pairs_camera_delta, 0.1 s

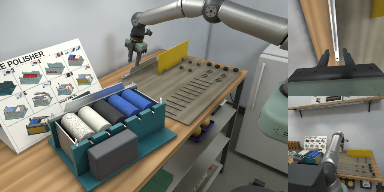R -54 -180 1268, -15 78 61, 76 48 -43, 40. Base. Camera 1408, 0 -86 -52

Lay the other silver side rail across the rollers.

position x=+8 y=-3 z=+13 | base forward=+0 left=+0 turn_left=+0.0
